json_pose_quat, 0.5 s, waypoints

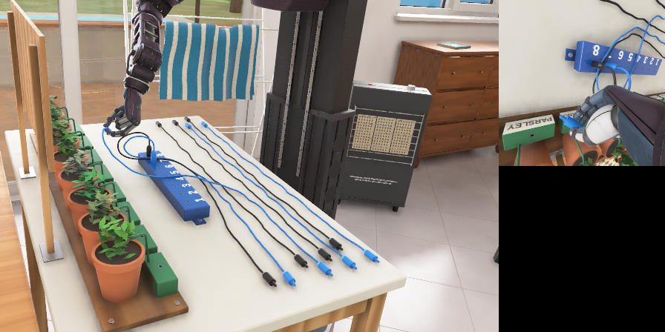R 441 -205 96, 68 -44 -58, -10 73 -67, 10, tips 13 27 105, 20 50 105, 5 50 106, -8 34 51, -18 33 47. Base. Camera 1025 857 536, -66 -63 -40, -72 69 9
{"arm": {"position": [0.441, -0.205, 0.096], "rotation": [0.326, -0.178, 0.872, -0.319], "gripper": 0.010, "thumb": [0.013, 0.027, 0.105], "index": [0.020, 0.050, 0.105], "middle": [0.005, 0.050, 0.106], "ring": [-0.008, 0.034, 0.051], "little": [-0.018, 0.033, 0.047]}, "base": [0.000, 0.000, 0.000]}

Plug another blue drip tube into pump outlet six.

{"arm": {"position": [0.436, -0.210, 0.093], "rotation": [0.292, -0.178, 0.894, -0.289], "gripper": 0.000, "thumb": [0.013, 0.031, 0.104], "index": [0.019, 0.048, 0.105], "middle": [0.005, 0.048, 0.105], "ring": [-0.008, 0.034, 0.053], "little": [-0.017, 0.033, 0.049]}}
